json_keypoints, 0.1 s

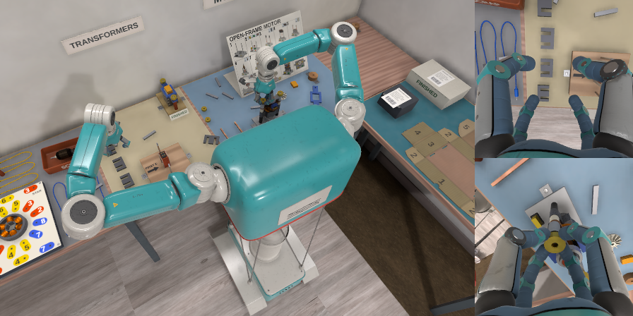R 365 -137 151, 0 0 -100, 31 -95 0, 19, tips 0 -15 123, 17 0 122, 0 17 123, -16 0 122. L 374 461 230, 32 3 -95, 73 -64 22, 60, tips 0 37 123, 37 0 123, 0 -37 123, -37 0 123. Base. Camera -385 391 1128, 47 -26 -84, -47 -88 1
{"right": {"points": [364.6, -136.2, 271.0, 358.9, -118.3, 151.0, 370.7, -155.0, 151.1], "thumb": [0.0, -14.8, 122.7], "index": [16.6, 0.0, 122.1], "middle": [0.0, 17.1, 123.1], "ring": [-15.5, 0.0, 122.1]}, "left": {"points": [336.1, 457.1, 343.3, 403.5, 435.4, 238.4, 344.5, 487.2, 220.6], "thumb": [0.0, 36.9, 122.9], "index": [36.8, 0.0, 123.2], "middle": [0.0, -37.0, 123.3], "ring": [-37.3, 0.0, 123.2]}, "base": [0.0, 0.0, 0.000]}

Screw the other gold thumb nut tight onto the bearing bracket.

{"right": {"points": [363.5, -136.7, 270.7, 365.8, -125.4, 150.7, 360.9, -148.9, 150.8], "thumb": [0.0, -1.0, 115.0], "index": [-1.4, -1.0, 113.2], "middle": [0.0, -2.4, 113.0], "ring": [1.0, -1.0, 112.5]}, "left": {"points": [335.5, 456.9, 343.6, 402.9, 435.2, 238.7, 344.0, 486.9, 221.0], "thumb": [0.0, 37.5, 123.6], "index": [37.0, 0.0, 122.8], "middle": [0.0, -37.4, 122.9], "ring": [-37.2, 0.0, 123.1]}}
